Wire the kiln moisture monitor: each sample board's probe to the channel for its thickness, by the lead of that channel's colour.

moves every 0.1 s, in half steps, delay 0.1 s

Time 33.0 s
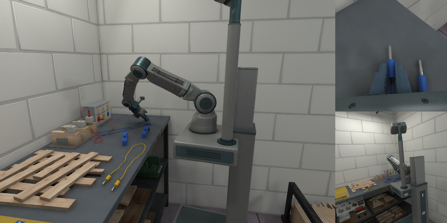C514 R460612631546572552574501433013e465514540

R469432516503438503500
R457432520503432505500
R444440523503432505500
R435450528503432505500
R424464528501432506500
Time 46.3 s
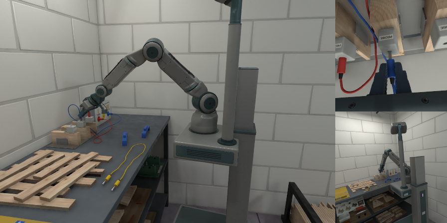C514 R371587549430567523469500405012e481495517

R500544500
R500548500
R500542500
R500536500
hold
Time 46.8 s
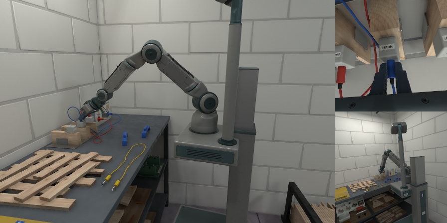C514 R371590549428566523469499405012e479497517

hold
R500522500
R500510500
R500502498
R500496500
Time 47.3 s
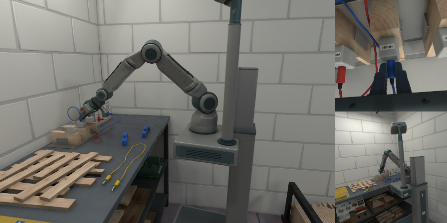C514 R371590549430568523469500405012e480497517

hold
hold
R500498500500500500520
R502498500
R513490493
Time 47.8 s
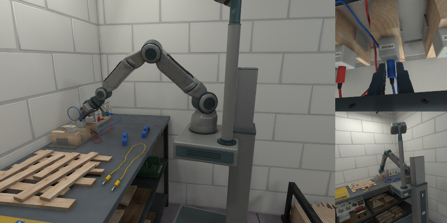C514 R371590549431569523469500405032e480496517

R527482483498502499500
R547476462485506495500
R564478442471514490500
R575482425459520485500
R578490412455524482500
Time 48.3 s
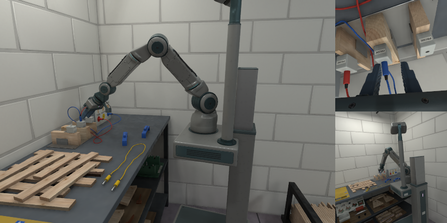C514 R384585538437576515460485409032e490487515

R577496406452528480500
R574502403452528478500
R573506399452530478500
R573510399454530478500
R571510399456530477500e529488485
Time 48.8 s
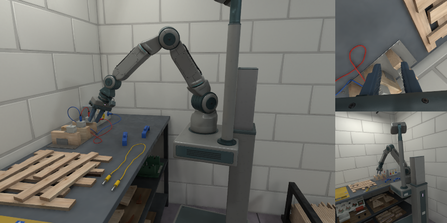C514 R404585513453588494435461435032e502481512

R569512400455530476500
R567516398457532475500
R564518397457532475500
R564520397457530473500
R565522399458530471500
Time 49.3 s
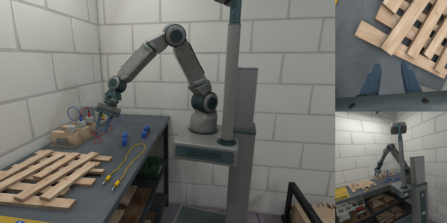C514 R421589486469590470412461473032e506479510

R561526400460530470500
R560530398460530470500
R556536399460528468500
R553540403460526468500e466524485
R542546414464524469500
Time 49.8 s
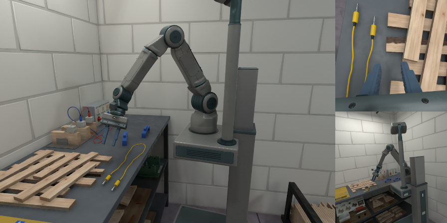C514 R436597459482582445402484508032e501482508

R532548427469520472500
R520542452479512482500
R508534473490506492500
R504518489
hold
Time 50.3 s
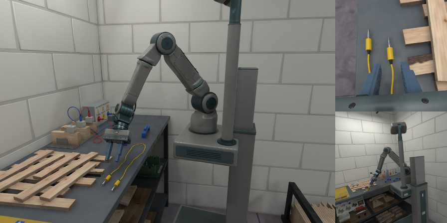C514 R441607448487574435402500520032e493489504

hold
hold
R498508490500498500500
R495516481
R494528466500498500500
R493534461500498500500
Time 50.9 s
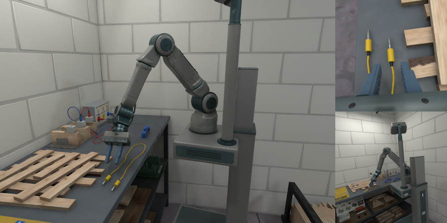C514 R440609445487574434402500519032e490492502

R494538464
R496532472
R498524482
R499518488
R499512494
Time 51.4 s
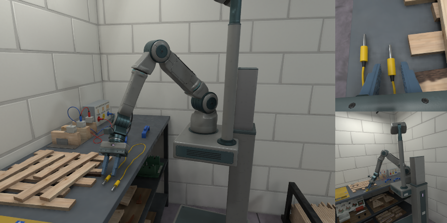C514 R439617437488574434402500518032e486498497

hold
hold
R500498502
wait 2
R500500500500498500468
hold
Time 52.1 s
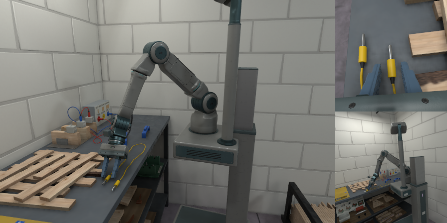C514 R439618437488574434402500518032e485499497

R500500500500500500500
hold
hold
hold
hold
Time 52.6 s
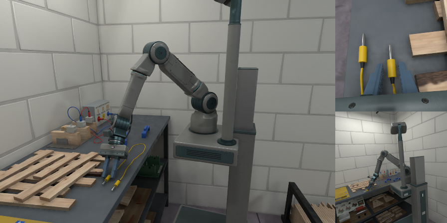C514 R439618437488574434402500518012e485499497

hold
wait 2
R499480502501498504500
R495458505502494510500
R486432518504486526500
R476416530507476539500
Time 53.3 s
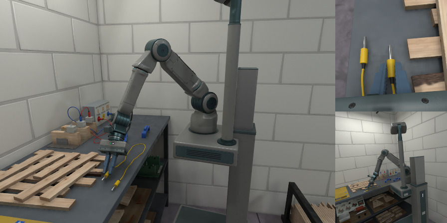C514 R438610438485574435401491513012e490494499

R462410548512470551500e554444528
R451412563517468556500
R441422573521468555500
R435432583525468554500
R432442588527468553500
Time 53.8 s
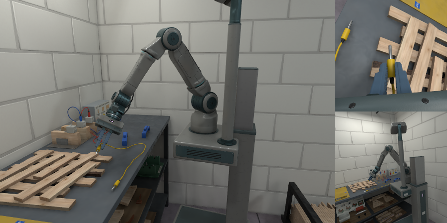C514 R425589455467573440417447481012e501482508

R430448588529468553500
R429454593535470551500
R428460595538470549500
R428466595540470546500
R426470597541470544500
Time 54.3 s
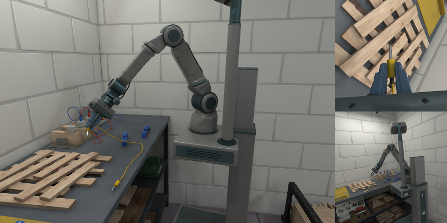C514 R407578479450571450457430443012e502479516

R424476598545472543500e484508512
R424480598548472540500
R424486598550472538500
R423490600553472533500
R423496600554472530500
